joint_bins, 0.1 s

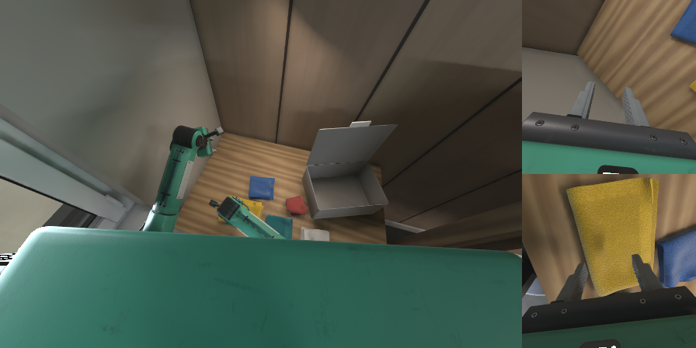R joints 8 -8 -56 80 -10 -86 -26, 393 128 887, 22 -3 -98, 97 -13 22, 66. L joints 15 15 -10 107 15 -83 -63, 635 252 1106, 57 -8 -81, -80 -24 -54, 42. Torso joints 926. Base. Head 3 58. Camera 123 6 1702, 53 3 -85, 5 -100 0

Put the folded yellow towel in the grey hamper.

129 129 124 124 130 130 132 154 128 128 128 128 128 128 128 97 128 128 128 128 128 128
